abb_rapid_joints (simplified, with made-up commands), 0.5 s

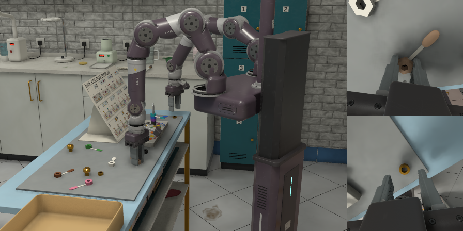R joints -3 57 22 67 0 33 -1, 539 -165 63, 1 0 -100, 7 -100 0, 44. L joints 39 23 68 86 -2 2 -29, 272 361 22, 1 1 -100, 15 -99 -1, 23. Torso joints 824. Base. Camera -841 1406 698, 63 -71 -31, -75 -66 -1
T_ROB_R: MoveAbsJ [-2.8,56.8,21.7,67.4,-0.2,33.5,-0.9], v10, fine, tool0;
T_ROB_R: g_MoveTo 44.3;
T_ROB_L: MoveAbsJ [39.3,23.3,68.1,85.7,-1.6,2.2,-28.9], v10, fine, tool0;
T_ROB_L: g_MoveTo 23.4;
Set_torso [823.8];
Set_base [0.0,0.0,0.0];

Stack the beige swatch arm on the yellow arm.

T_ROB_R: MoveAbsJ [-2.8,56.8,21.7,67.4,-0.1,33.5,-0.9], v10, fine, tool0;
T_ROB_L: MoveAbsJ [33.2,12.5,64.4,94.7,-0.4,7.8,-29.3], v150, fine, tool0;
T_ROB_L: g_MoveTo 17.4;
